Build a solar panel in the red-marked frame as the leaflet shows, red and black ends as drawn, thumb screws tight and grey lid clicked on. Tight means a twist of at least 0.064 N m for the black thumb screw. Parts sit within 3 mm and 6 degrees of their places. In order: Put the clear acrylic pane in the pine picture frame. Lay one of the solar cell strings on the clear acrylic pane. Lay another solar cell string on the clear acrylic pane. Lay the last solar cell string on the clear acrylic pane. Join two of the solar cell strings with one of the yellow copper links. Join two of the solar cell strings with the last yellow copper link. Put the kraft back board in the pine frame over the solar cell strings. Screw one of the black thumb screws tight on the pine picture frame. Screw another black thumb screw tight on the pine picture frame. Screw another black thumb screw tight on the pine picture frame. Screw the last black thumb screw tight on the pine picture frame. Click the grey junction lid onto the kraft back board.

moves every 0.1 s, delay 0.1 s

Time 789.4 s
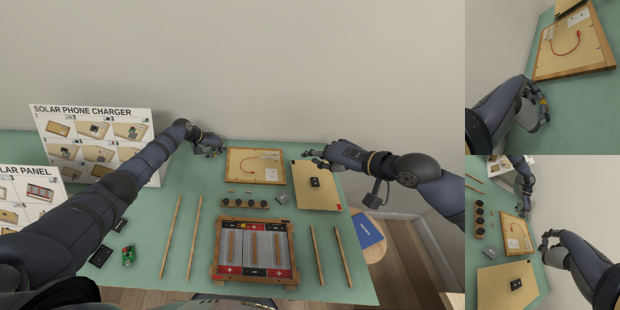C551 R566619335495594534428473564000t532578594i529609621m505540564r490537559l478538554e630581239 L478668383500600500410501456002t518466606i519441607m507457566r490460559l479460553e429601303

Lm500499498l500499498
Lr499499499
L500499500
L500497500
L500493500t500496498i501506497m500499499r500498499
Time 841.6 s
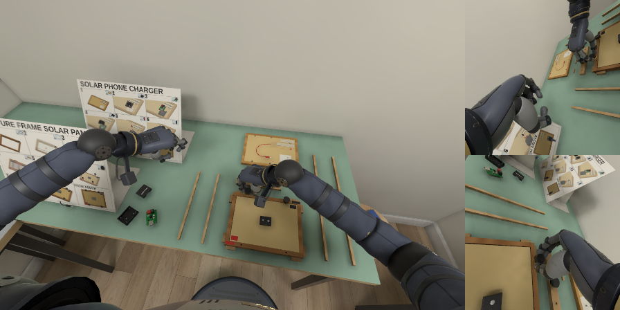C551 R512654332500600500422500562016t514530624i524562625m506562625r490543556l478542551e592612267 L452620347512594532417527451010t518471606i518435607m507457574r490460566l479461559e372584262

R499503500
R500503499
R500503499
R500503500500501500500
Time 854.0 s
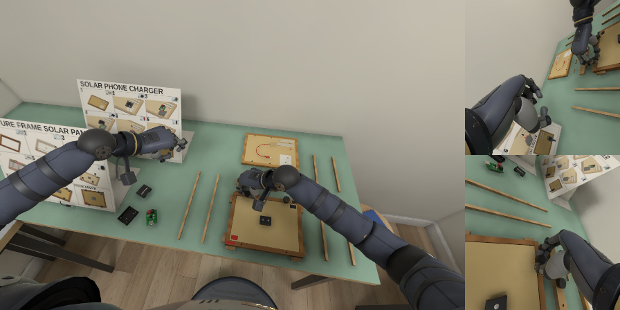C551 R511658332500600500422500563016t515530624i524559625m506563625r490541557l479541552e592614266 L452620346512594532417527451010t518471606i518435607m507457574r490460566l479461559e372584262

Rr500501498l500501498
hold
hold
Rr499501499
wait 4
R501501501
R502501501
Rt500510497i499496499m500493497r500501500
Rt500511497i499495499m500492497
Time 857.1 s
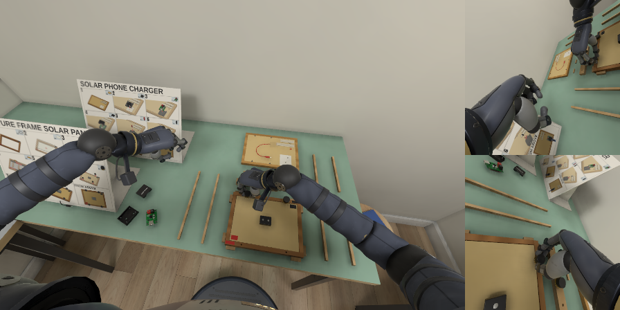C551 R511658332500600500422500563015t514530624i525559626m508563626r490542561l479540555e592613266 L452620347512594532417527451010t518471606i518435607m507457574r490460566l479461559e372584262

R500500500t505518495i495493497
Rm499489496
Rt503500499i498501499m497500500
Rt503496500i501503500m497503501
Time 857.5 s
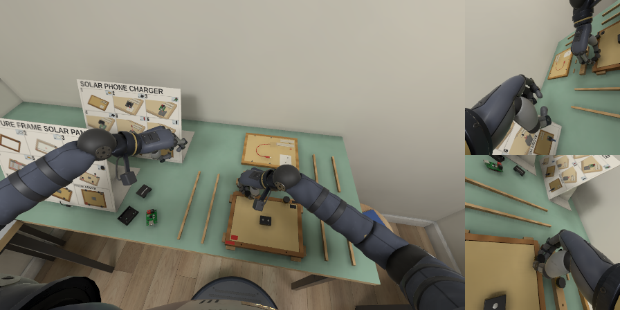C551 R512658332500600500422500563014t521532624i519563626m502558625r490542562l479540556e592613266 L452620347512594532417527451010t518471606i518435607m507457574r490460566l479461559e372584262

Ri502503500m498505501
Rt497495500i505500500m501506500
Rt491496500i509496500m507506500
Rt486497500i510492500m511506500
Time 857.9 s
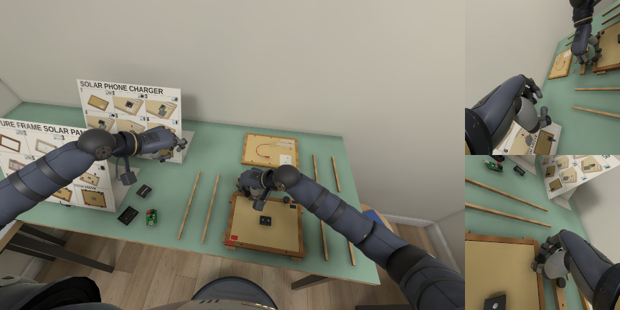C551 R511658332500600500422500563022t523528624i521566626m500563626r490542562l479540556e592613266 L452620346512594532417527451010t518471606i518435607m507457574r490460566l479461559e372584262

Rt488499500i507492500m511504500
Rt494505499i501492499m506498499
Rt501513498i496492498m501492498
Rt504518496i493491497m497488497
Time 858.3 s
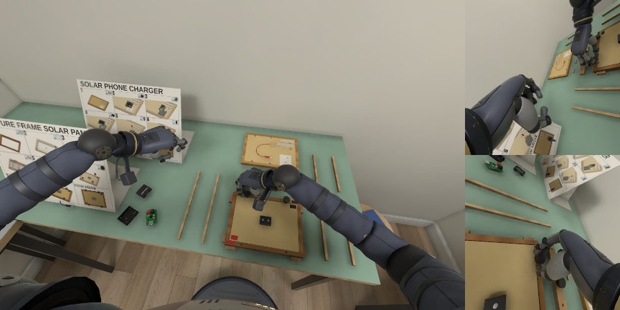C551 R511658332500600500422500563021t508526624i531557626m512568625r490542562l479540556e592613266 L452620347512594532417527451010t518471606i518435607m507457574r490460566l479461559e372584262

Rt508515497i495494498m497489497
Rt508515497
Rt508515496i496495498m497490497
Rt508516495m496489496
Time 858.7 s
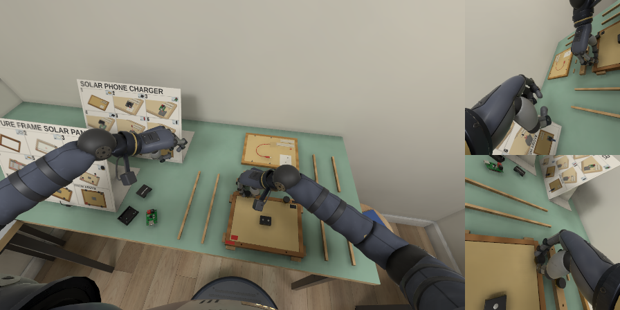C551 R511658332500600500422500563014t510530624i528555625m511564625r490542562l479540556e592613266 L452620347512594532417527451010t518471606i518435607m507457574r490460566l479461559e372584262

Ri494495497m495489496
Rt507517495i494495497m495489496
Ri494494497m496488497
Rt505518495i495493497m497488497
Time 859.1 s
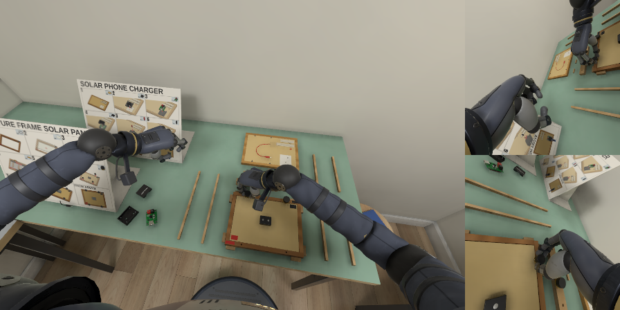C551 R511658332500600500422500563016t515530624i524560626m507562625r490542562l479540556e592613266 L452620347512594532417527451010t518471606i518435607m507457574r490460566l479461559e372584262

Ri496492497
Rt503501500i498501500m498499500
Rt503498500i501503500m497502500
Rt503497500i502504500m497504500
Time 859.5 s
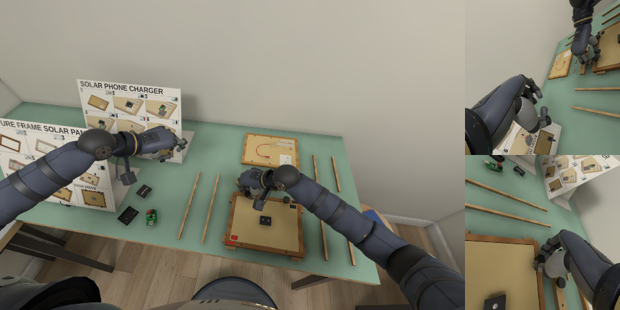C551 R511658332500600500422500563016t521530625i518564626m502559626r490542562l479540556e592613266 L452620347512594532417527451010t518471606i518435607m507457574r490460566l479461559e372584262

Rt500496499i504502499m499504499
Rt494496499i507498499m504506499
Rt488497500i510493500m510506500
Rt486499500i508491500m512505500
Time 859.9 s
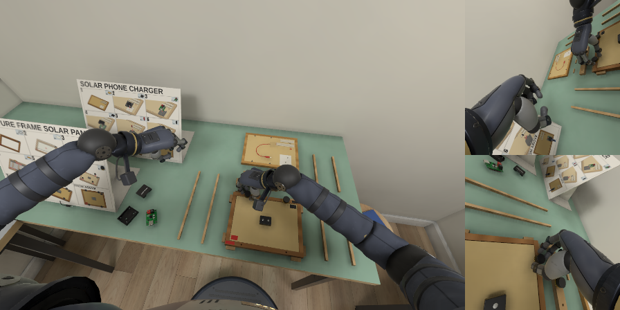C551 R511659332500600500422500563023t521527624i523566625m501564625r490542562l479540556e592613266 L452620346512594532417527451010t518471606i518435607m507457574r490460566l479461559e372584262

Rt491502500i503492500m508501500
Rt498510499i498492499m502495499
Rt503517497i494491498m498490498
Rt505518496i494491497m497489498
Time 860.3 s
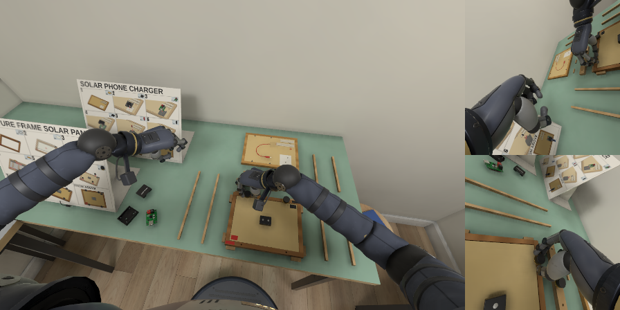C551 R511658332500600500422500563017t508529624i530556626m512566625r490542562l479540556e592613266 L452620347512594532417527451010t518471606i518435607m507457574r490460566l479461559e372584262

Rt508515497i495494498m498490498
Rt509514496i496495498m498490497
Rt509515495i495495497m497490496
Rt509516495i495495497m495489496
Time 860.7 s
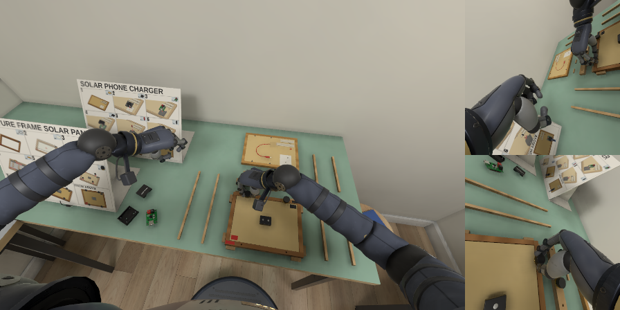C551 R511658332500600500422500563014t510531624i527556626m511563625r490542562l479540556e592613266 L452620347512594532417527451010t518471606i518435607m507457574r490460566l479461559e372584262

Rt509516495i494495497m495489496
Rt509517495i494495497m495489496
Ri495494497m496488496
Rt508518495i496493497
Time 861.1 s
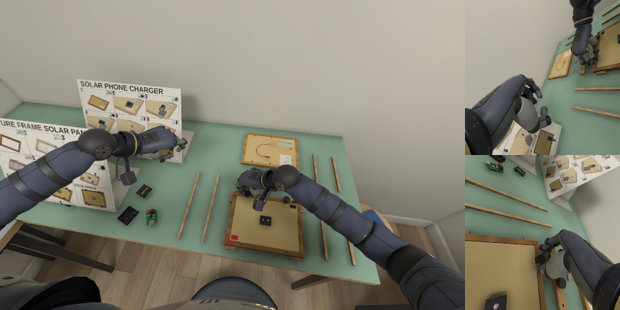C551 R511658332500600500422500563016t512531624i522561626m505562625r490542562l479540556e592613267 L452620347512594532417527451010t518471606i518435607m507457574r490460566l479461559e372584263

Rm499488497
Rt509500500i499503500m497499500
Rt510498500i501505500m496502500
Rt508497500i502504500m497503500
